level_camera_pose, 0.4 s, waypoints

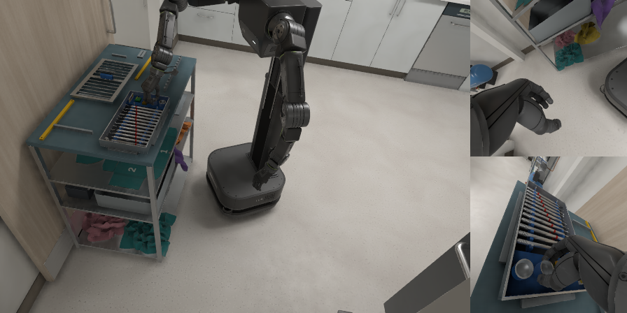R -263 921 1204, 8 100 2, -61 7 -79, 22, tips 12 21 104, 21 55 106, 5 57 105, -8 36 47, -19 36 42. L 267 1211 1005, 24 97 10, 89 -26 37, 30, tips 13 -18 105, 18 -61 105, 3 -60 105, -10 -61 102, -23 -62 92. Base. Camera 1807, 8 72 69, 99 -11 0
R434730551508600502439507421022t500500500i500500500m500500500r500500500l500500500 L567803501524597510589474537030t500500500i500500500m500500500r500500500l500500500 B500500500

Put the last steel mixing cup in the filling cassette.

R434731551507600501439505421009t500502500i500499500m500499499 L567803501522597510590476537030t500500499i500501500m500500499
